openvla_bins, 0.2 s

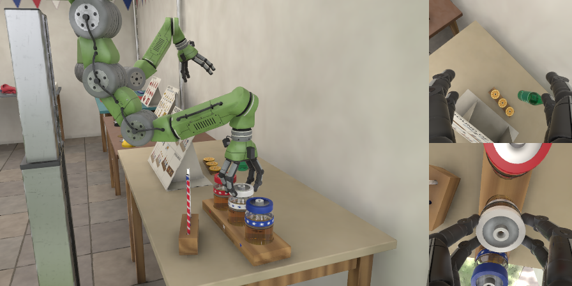R 79 133 1099, 1 97 25, 84 -14 52, 56, tips 19 -35 146, 18 37 146, -18 37 146, -18 -36 146. L -75 -328 1767, 45 74 50, 83 -14 -54, 126, tips 18 74 147, 18 -74 147, -18 -74 147, -18 74 147. Base. Camera 543, -1 -97 -25

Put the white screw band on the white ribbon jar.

128 128 128 130 205 147 83 128 128 128 128 128 128 128 128 128 128 128 128 128 128 128 128 128 128 255 128 128 128 128 128 128 128 128 128 128 128 128 128 128 128
